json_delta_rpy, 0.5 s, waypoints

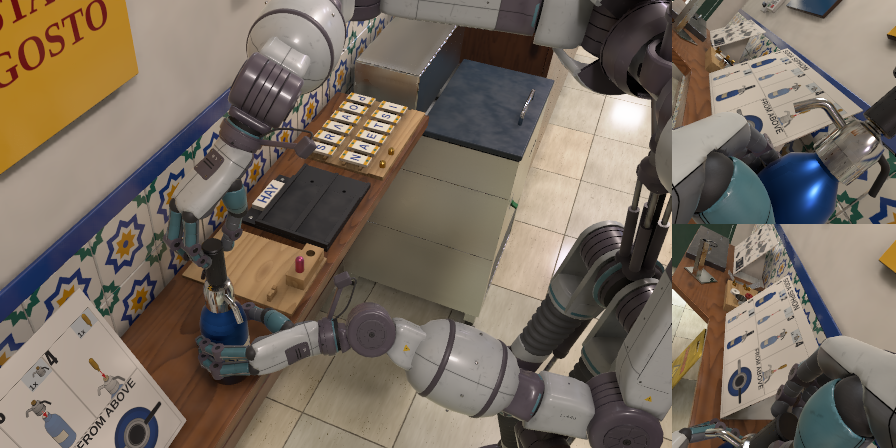R 742 77 304, 1 0 -100, 89 46 1, 24, tips 21 36 153, 34 80 154, 9 81 154. L 744 76 110, 75 -63 -20, -64 -77 -1, 69, tips 22 -13 153, 30 -101 154, 6 -103 155. Base. Camera 700 829 1021, -14 -73 -67, -99 16 3

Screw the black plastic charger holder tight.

{"right": {"position": {"x": 1.2, "y": -1.4, "z": -0.2}, "rotation": {"roll": -0.2, "pitch": -0.4, "yaw": -57.1}, "grip": 0.09, "thumb": {"thumb_x": 2.0, "thumb_y": 2.6, "thumb_z": 0.1}, "index": {"index_x": -0.3, "index_y": -1.2, "index_z": -0.2}, "middle": {"middle_x": 0.5, "middle_y": -1.2, "middle_z": -0.8}}, "left": {"position": {"x": -0.6, "y": 0.4, "z": -0.1}, "rotation": {"roll": 0.0, "pitch": 0.0, "yaw": 0.1}, "grip": 0.46, "thumb": {"thumb_x": 1.2, "thumb_y": -25.7, "thumb_z": -2.5}, "index": {"index_x": 0.0, "index_y": 15.9, "index_z": -1.9}, "middle": {"middle_x": -0.2, "middle_y": 10.0, "middle_z": -2.1}}}
